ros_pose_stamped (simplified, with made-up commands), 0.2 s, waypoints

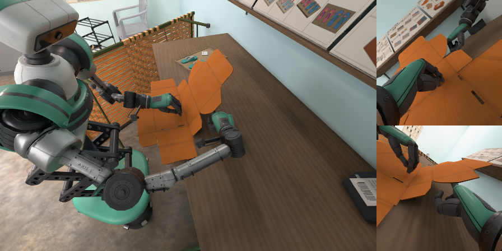R 625 -157 828, 6 47 -88, 12 87 47, 7, tips 37 73 88, 17 150 88, 6 40 64, -10 38 58, -22 38 54. L 494 -42 829, 62 -11 -78, -76 18 -63, 0, tips 14 -59 118, 22 -51 124, 4 -45 122, -13 -47 121, -27 -49 109. Base. Camera 428 -594 1369, 13 65 -75, 97 -24 -4
right_pose: {position: {x: 0.6246, y: -0.1575, z: 0.8275}, orientation: {x: 0.064, y: 0.968, z: 0.242, w: 0.015}}
right_gripper: {position: 0.0068}
right_thumb: {thumb_x: 0.0373, thumb_y: 0.0732, thumb_z: 0.0881}
right_index: {index_x: 0.0173, index_y: 0.1498, index_z: 0.0877}
right_middle: {middle_x: 0.0056, middle_y: 0.0402, middle_z: 0.0642}
right_ring: {ring_x: -0.0095, ring_y: 0.0382, ring_z: 0.0583}
right_little: {little_x: -0.0221, little_y: 0.0379, little_z: 0.0543}
left_pose: {position: {x: 0.4939, y: -0.0416, z: 0.8292}, orientation: {x: -0.591, y: 0.734, z: -0.252, w: 0.222}}
left_gripper: {position: 0.0000}
left_thumb: {thumb_x: 0.0144, thumb_y: -0.0588, thumb_z: 0.1184}
left_index: {index_x: 0.0221, index_y: -0.0508, index_z: 0.1238}
left_middle: {middle_x: 0.0042, middle_y: -0.0452, middle_z: 0.1223}
left_ring: {ring_x: -0.0127, ring_y: -0.0468, ring_z: 0.1214}
left_little: {little_x: -0.0273, little_y: -0.0492, little_z: 0.1090}
base: {forward: 0.0000, left: 0.0000, turn_left: 0.000}

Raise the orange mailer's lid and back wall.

right_pose: {position: {x: 0.6256, y: -0.1572, z: 0.8271}, orientation: {x: 0.065, y: 0.968, z: 0.241, w: 0.018}}
right_gripper: {position: 0.0000}
right_thumb: {thumb_x: 0.0377, thumb_y: 0.0817, thumb_z: 0.0844}
right_index: {index_x: 0.0278, index_y: 0.1425, index_z: 0.0976}
right_middle: {middle_x: 0.0056, middle_y: 0.0402, middle_z: 0.0643}
right_ring: {ring_x: -0.0096, ring_y: 0.0382, ring_z: 0.0583}
right_little: {little_x: -0.0221, little_y: 0.0380, little_z: 0.0543}
left_pose: {position: {x: 0.4895, y: -0.0228, z: 0.8404}, orientation: {x: -0.512, y: 0.810, z: -0.219, w: 0.184}}
left_gripper: {position: 0.0002}
left_thumb: {thumb_x: 0.0154, thumb_y: -0.0523, thumb_z: 0.1214}
left_index: {index_x: 0.0211, index_y: -0.0498, index_z: 0.1239}
left_middle: {middle_x: 0.0044, middle_y: -0.0489, middle_z: 0.1244}
left_ring: {ring_x: -0.0127, ring_y: -0.0507, ring_z: 0.1214}
left_little: {little_x: -0.0273, little_y: -0.0531, little_z: 0.1090}
base: {forward: -0.0002, left: -0.0001, turn_left: -0.001}
